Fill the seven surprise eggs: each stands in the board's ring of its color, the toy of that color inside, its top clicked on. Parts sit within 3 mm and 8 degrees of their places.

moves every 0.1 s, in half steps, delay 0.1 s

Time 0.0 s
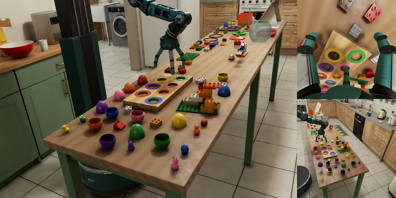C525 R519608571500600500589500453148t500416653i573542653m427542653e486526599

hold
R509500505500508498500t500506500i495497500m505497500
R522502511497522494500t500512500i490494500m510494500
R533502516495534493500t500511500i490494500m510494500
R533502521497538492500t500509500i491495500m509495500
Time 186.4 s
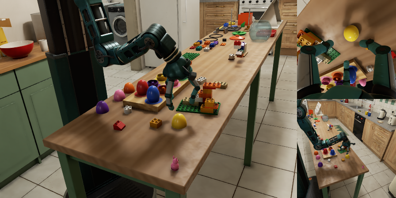C525 R518607461500600501401500511077t500453653i540523653m460523652e456570506

R499506476500506500500
hold
hold
hold
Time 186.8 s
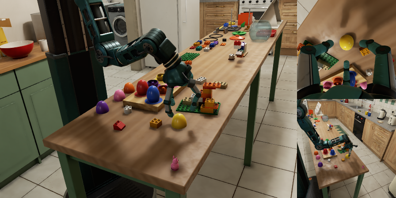C525 R518609457500600501401500515077t500453653i540523653m460523652e456569505

hold
R498522502t500503500i497498500m502499500
R498544502498500500500t500506500i495497500m504498500
R498554502
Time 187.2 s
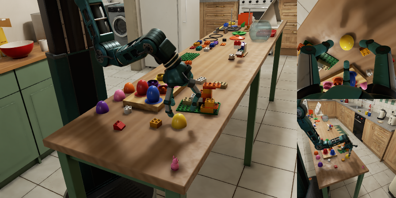C525 R517611457500600501401500515075t500455653i539523653m461523652e455570506

R500548500t500506499i495497499m504498500
R500538500t500506499i495497499m504498500
R500524500t500505500i495497500m504498500
R500512500t500504500m504498500
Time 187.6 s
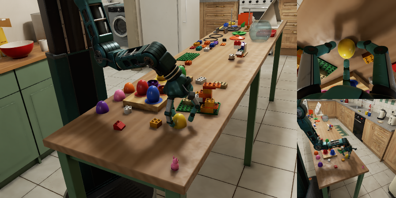C525 R517620457500600500401500515061t500462652i533519652m465520652e454570507

Rt500504500i496498500m504498500
Rt500505500i496497500m504498500
Ri496497500m504498500
Rt500504500i496498500m504498500
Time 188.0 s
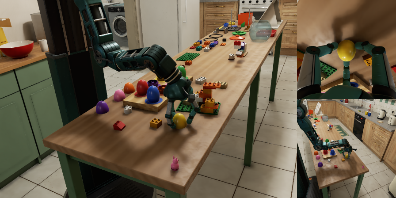C525 R517621457500600500401500515051t500468652i529517652m469518652e454570507

Rt500499500i500500499m504498500
Rt500499500m504498500
R500496500t500502500i498499500m501499500
R499480506500498500500t500510497i488493496m510494496
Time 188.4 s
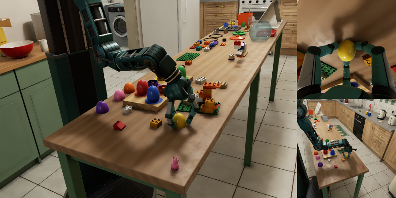C525 R517621457500600500401500515048t500467653i529517652m473516653e454570507

R498460514500496500500t500518494i478487491m519489491
R497442535500492500500t500522491i473485487m526485487
R496432557500488500500
R493428578500484500500m524486488
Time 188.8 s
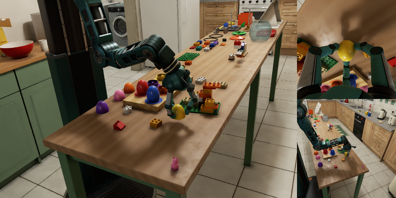C525 R517612462500600499401500510043t500471652i526515652m474515652e454570508

R491430590502480502500
R490442598502476502500
R489456607502474500500
R488474615502470500500
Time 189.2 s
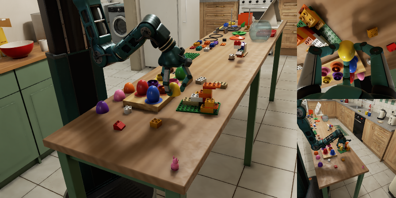C525 R515598484500600499400500493042t500471652i526515652m475515652e450573516

R489486617502466502500
R489496617502462502500
R491500617502462500500
R488502615502460500500
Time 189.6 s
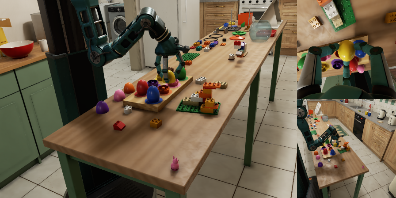C525 R512596508500600499405500468042t500471652i526515652m475515652e444574523

R490500611502460500500
R489500607502460500500
R491500604502460502500
R491502604502460502500
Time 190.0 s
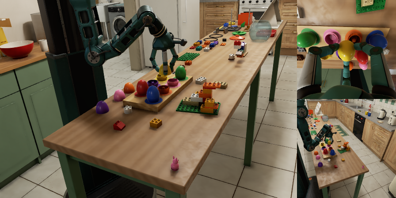C525 R510596530500600499418500442042t500471652i526515652m475515652e440574526

R491500604502460500500i475487487
R492500598502462500500i474487487
R493500588502466500500i474487487
R494500570502474500500i474487487
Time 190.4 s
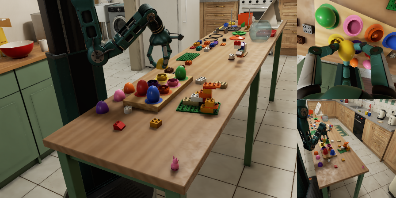C525 R508596548500600499435499424042t500471652i526515652m475515652e441574527

R497500549502482500500i474487487
R500500526i474487487
Ri474487487
Ri474487487
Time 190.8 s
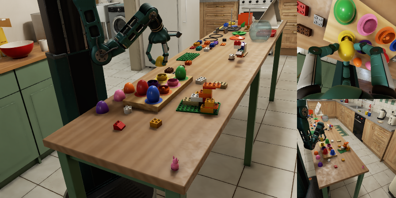C525 R507596557500600500443500418042t500471652i526515652m475515652e443574528

Ri474487487
R500504498i474487487
R497522496503500493500i474487487
R495540497506500487500i474488487
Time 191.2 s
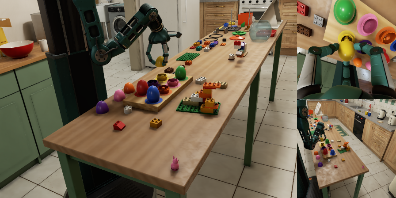C525 R507598557501600501443501418042t500471652i526515652m475515652e441574527

R491550495508500483500i474488487
R491546495508500483500i474488487
R493536497504500487500i474488487
R498522500i473488487
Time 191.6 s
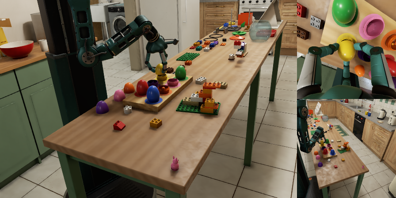C525 R506607556512599505444511418043t500471652i526515652m474515652e429574524

R507512503i473488487
R511508505499500504500i473488487
R509506505494500515500i473488487
R507506503489500524500i473488487
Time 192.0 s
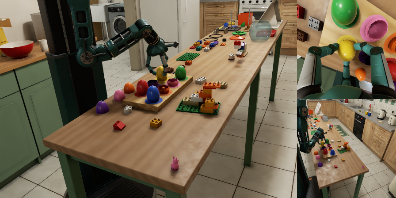C525 R507610557508600504444508418043t500470652i526515652m474515652e432574525

R504510501493500519500i473488487
R500514500497500508500i473488487
R496520499i473488487
R496526499i473488487m523487489
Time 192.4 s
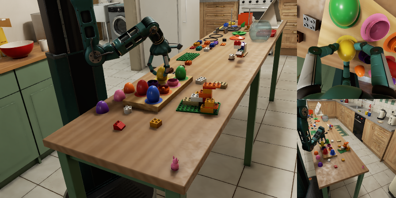C525 R508610557501600500443501418043t500470652i526515652m474515652e437574526

R498526498i472488487
R498528498i475485488m524486488
hold
R498526498
R498516498
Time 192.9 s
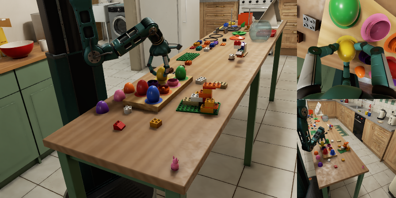C525 R508611557502600501443501418043t500470652i526515651m474515651e437574526

R498504498
R498492498
R498482498
R498480498
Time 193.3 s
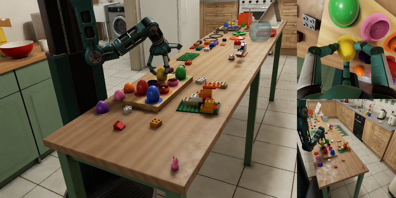C525 R507610557500600500443500418043t500470652i526515652m474515651e437574526

R498484498
R500492500
hold
hold
